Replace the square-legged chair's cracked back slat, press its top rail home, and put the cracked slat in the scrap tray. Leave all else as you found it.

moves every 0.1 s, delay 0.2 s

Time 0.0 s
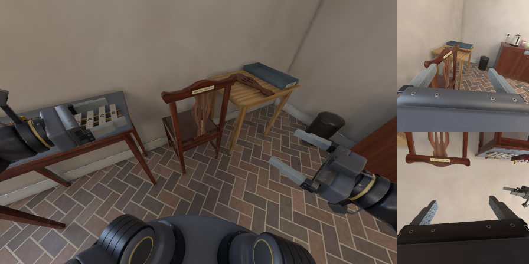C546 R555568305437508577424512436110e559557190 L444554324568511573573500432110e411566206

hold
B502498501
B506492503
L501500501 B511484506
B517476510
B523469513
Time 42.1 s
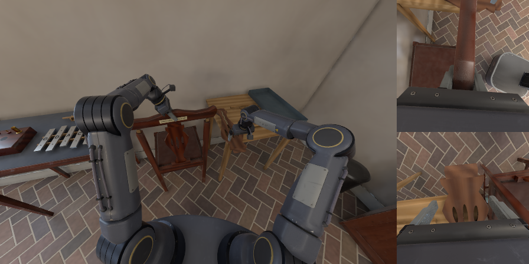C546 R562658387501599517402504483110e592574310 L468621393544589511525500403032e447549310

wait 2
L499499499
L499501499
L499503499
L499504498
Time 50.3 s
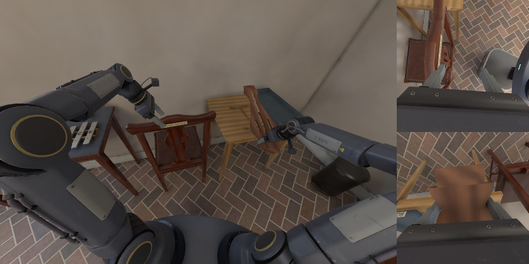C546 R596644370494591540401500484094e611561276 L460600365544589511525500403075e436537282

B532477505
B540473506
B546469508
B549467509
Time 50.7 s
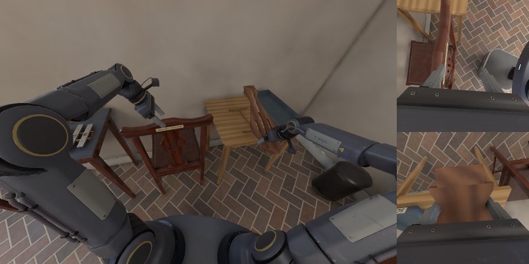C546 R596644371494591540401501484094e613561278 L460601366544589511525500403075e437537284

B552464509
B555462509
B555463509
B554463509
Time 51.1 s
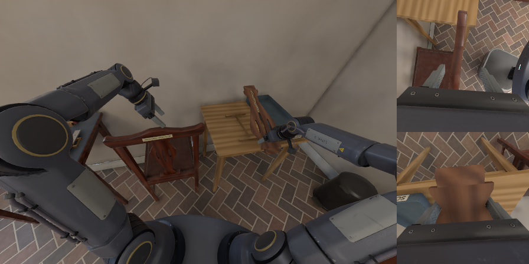C546 R596644370494591540401500484094e611561275 L460601365544589511525500403075e435537281

B552465509
B546468508
B542471507
B536475506
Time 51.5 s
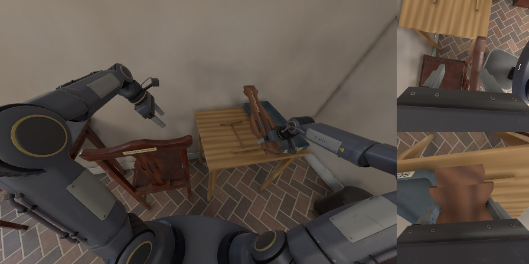C546 R596644370494592540401500484094e610561274 L459601365544589511525500403075e434537280

B529481504
B520487503
B511492502
hold
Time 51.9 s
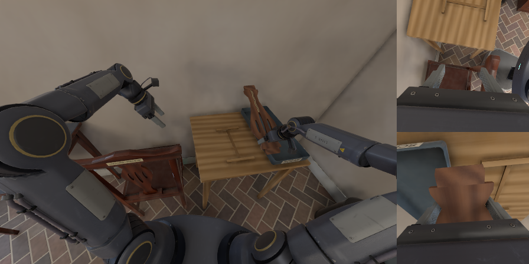C546 R596644370493592540401500484094e610561274 L459601365544589511525500403075e434536280

hold
hold
hold
hold
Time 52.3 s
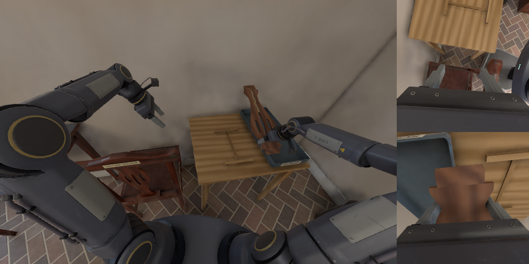C546 R596644370494591540401500484094e610560274 L459600365544589511525500403075e435536281

hold
hold
R506500499499500500500
R514502500496500499500
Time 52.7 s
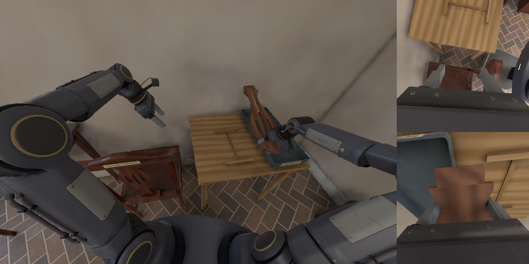C546 R596644370494591540401500484094e611561275 L459601365544589511525500403075e435537281

R526505503492501499500
R536507504489501498500
R542509503487501498500
R543509503487501498500
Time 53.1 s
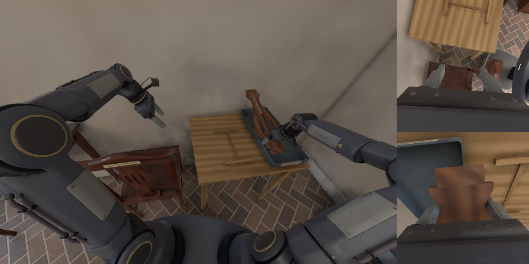C546 R605646371495595529401500484094e612564278 L459601365544589511525500403075e435537281

R541514503488501497500
R536521503489501497500
R524530502493501498500
R511536501
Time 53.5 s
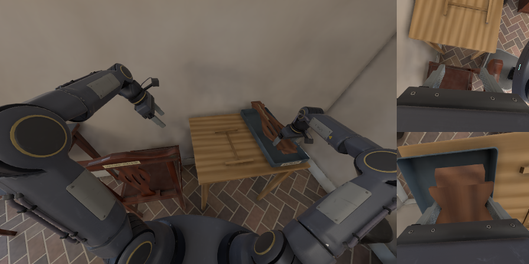C546 R623652372499600508401500485094e614576290 L459601365544589511525500403075e435537281

R503534500501500500500
R500529499
R499520500
R500511500
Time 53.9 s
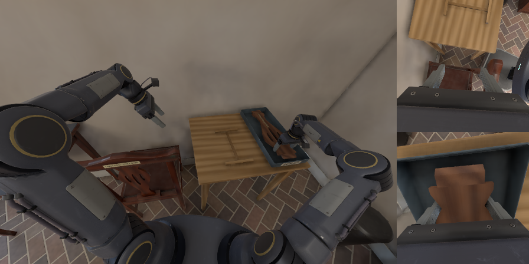C546 R627669373499600502401500486094e615588297 L459601365544589511525500403075e435537281

hold
R499499500
hold
R499498500
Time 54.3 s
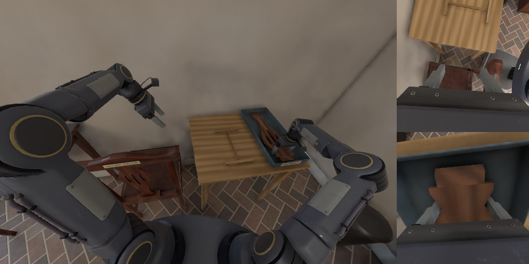C546 R627673373499600503401500486094e616590297 L459601365544589511525500403075e435537281

R500499500500500499516
hold
hold
hold
hold
